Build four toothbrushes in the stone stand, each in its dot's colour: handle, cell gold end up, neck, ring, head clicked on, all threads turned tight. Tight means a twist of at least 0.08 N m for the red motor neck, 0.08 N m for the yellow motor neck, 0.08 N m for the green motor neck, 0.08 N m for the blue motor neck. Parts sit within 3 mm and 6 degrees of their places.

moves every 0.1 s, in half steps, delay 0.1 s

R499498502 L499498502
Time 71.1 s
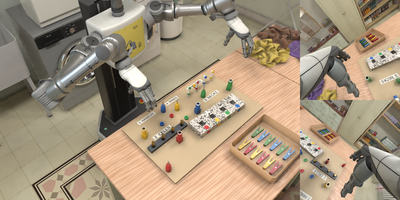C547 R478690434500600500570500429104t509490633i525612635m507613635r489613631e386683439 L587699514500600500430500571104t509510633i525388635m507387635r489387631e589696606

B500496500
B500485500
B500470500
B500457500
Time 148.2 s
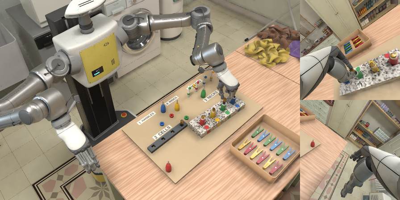C547 R427705381500600500564500423104t509490633i525612635m507613635r489613631e331687410 L572736470501600499430502571002t516464634i517438635m507451568r489454560e554693579

L500510503
L500510503
L499510504i501509497r500499500
L499510504
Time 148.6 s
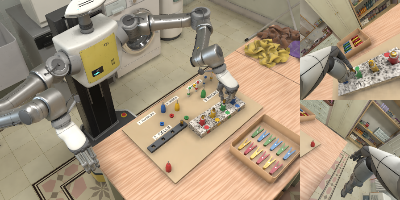C547 R427705381500600500564500423104t509490633i525612635m507613635r489613631e331687410 L572739469501600499430502571002t516464634i517438635m507451568r489454560e554694579

L500508503
L499508502
L499506502e499496494
Le499494494
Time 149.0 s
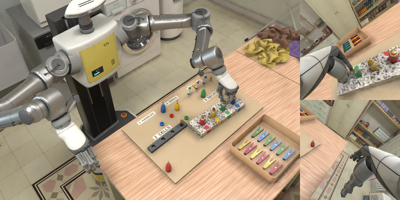C547 R427705381500600500564500423104t509490633i525612635m507613635r489613631e331687410 L572741470501600499430502571002t516463634i517438635m507451568r489453560e554695579

hold
hold
hold
hold
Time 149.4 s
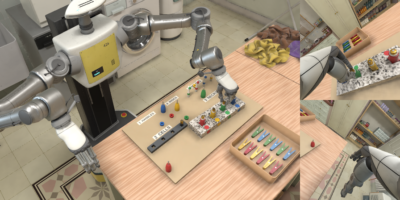C547 R427705381500600500564500423104t509490633i525612635m507613635r489613631e331688410 L572741470501600499430502571002t516463634i517438635m507451568r489453560e554694579

Lt501492498i501508498
L499500502500502500500t500497499i500503499
Lt500501500i500500499
L500498503500502500500i500499500
L500498503500502500500t500501500i500499500
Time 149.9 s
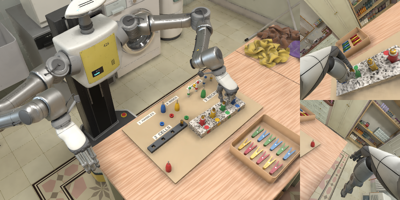C547 R427705381500600500564500423104t509490633i525612635m507613635r489613631e331688410 L572742469501600499431501572004t516464634i517437635m507451568r489453560e554694579

L500498503500502500500t500501500i500499500
L497496503500504500500t500503500i500497500
L497492503t499506500i499493500m500501503r500501503
L499480502i499493500m500503505r500501506
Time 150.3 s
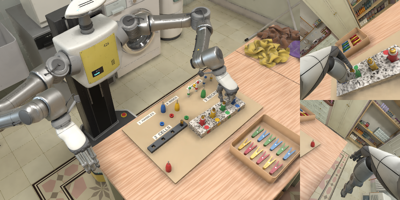C547 R427705381500600500564500423104t509490633i525612635m507613635r489613631e331688410 L572741470501600499432501573006t516466634i517435635m507451568r489453560e554694579

L494466501t499503500m500501508r500501506
L468460492m500500505r500501506
L437464479m500500503r500502505
L412482469500498500500m499500502
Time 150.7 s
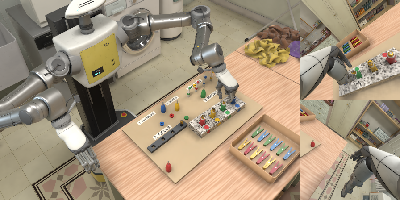C547 R427705381500600500564500423104t509490633i525612635m507613635r489613631e331688410 L570736469501600499432501574014t515471634i516428635m507453575r489455567e554692579

L398498466m499500502r500501502
L393508464502498501500m500500502
L393510464502498501500m500500503e493502430
L394514465502498501500
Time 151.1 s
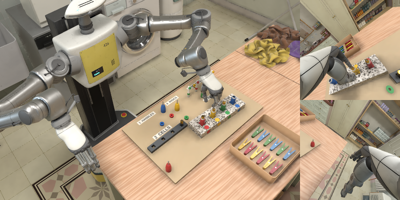C547 R427705381500600500564500423104t509490633i525612635m507613635r489613631e331688410 L550734462501600499431501573014t515471634i516428635m507454577r489457571e553692569

L396520467m500499502
L403528470502498501500
L416534473
L443534482
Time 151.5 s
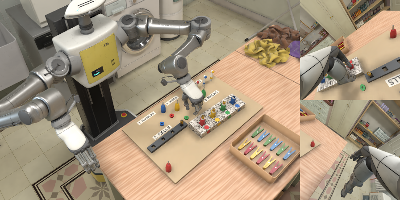C547 R427705381500600500564500423104t509490633i525612635m507613635r489613631e331688410 L528739454501600500430501572014t515471634i516428635m507453580r489457571e551695554

L468532492
L487518500499500502500
hold
hold
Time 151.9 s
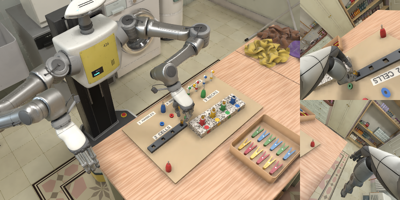C547 R427705381500600500564500423104t509490633i525612635m507613635r489613631e331688410 L520745451500600500430500571014t515471634i516428635m507453580r489457571e549699547

hold
L500506503
L502514501
L500524503
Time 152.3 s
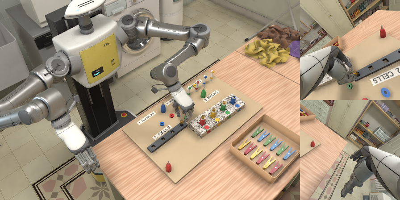C547 R427705381500600500564500423104t509490633i525612635m507613635r489613631e331688410 L520746451500600500430500571014t515471634i516428635m507453580r489457571e549700547

L500526503
L500522503
L500514503
L500506503
